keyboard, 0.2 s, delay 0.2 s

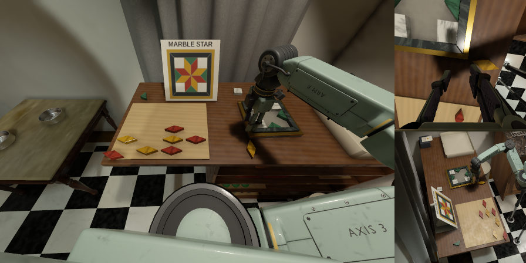R 216 407 365, 1 100 0, 17 0 -99, 41. Base. Camera 1302, 0 79 61, 100 0 0

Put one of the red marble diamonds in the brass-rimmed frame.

> a44 f1 s13 q2
